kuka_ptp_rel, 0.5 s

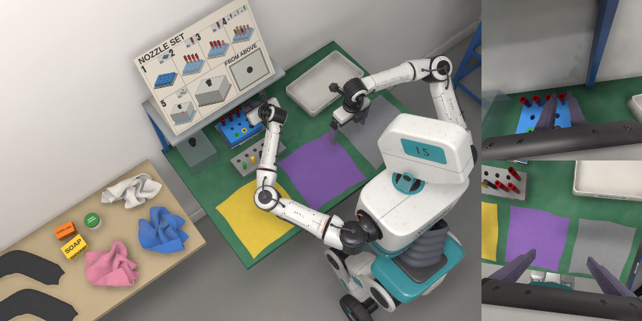R joints 128 16 -93 92 -53 97 -103, 372 -24 175, 0 0 -100, 0 -100 0, 128. L joints 86 28 -71 78 46 -72 49, 739 170 98, 77 0 -64, 0 -100 0, 25. Torso joints 195. Base. Camera -244 720 1763, 42 -20 -88, -58 -81 -9

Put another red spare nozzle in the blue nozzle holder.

R: PTP_REL {A1 -0.12, A2 0.07, A3 -0.08, A4 0.21, A5 -0.10, A6 -0.18, A7 0.05}
L: PTP_REL {A1 -1.23, A2 7.79, A3 0.25, A4 19.49, A5 -0.41, A6 -8.01, A7 8.94}
L: GRIP(27.7)
SET_torso({t1 1.4})
